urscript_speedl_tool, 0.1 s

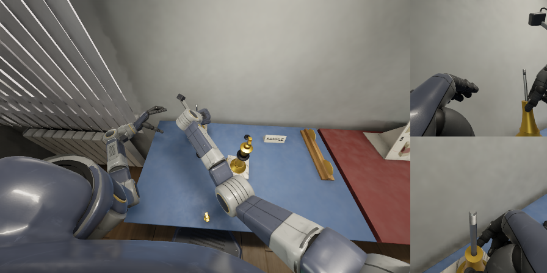R -39 542 526, -31 82 48, 85 0 53, 18, tips 15 24 124, 15 70 125, 6 43 73, -10 41 63, -21 39 58. L -224 532 494, 86 45 25, -18 71 -68, 96, tips 15 12 123, 21 -106 124, 4 -106 125, -13 -107 122, -28 -104 102. Base. Head 16 53. Camera 1475, 0 81 59, 100 0 0

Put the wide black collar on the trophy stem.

speedl(in_tool([-0.051, 0.002, -0.072, 0.00, 0.00, 0.00]), a=5) # right
rq_move(197) # right
set_thumb([0.000, 0.000, 0.000]) # right
set_index([0.000, 0.000, 0.000]) # right
set_middle([0.000, 0.000, 0.000]) # right
set_ring([0.000, 0.000, 0.000]) # right
set_little([0.000, 0.000, 0.000]) # right
speedl(in_tool([0.000, 0.000, 0.000, 0.00, 0.00, 0.00]), a=5) # left
rq_move(0) # left
set_thumb([0.000, 0.000, 0.000]) # left
set_index([0.000, 0.000, 0.000]) # left
set_middle([0.000, 0.000, 0.000]) # left
set_ring([0.000, 0.000, 0.000]) # left
set_little([0.000, 0.000, 0.000]) # left
set_base([0.000, 0.000, 0.00])
set_head([0.00, 0.00])
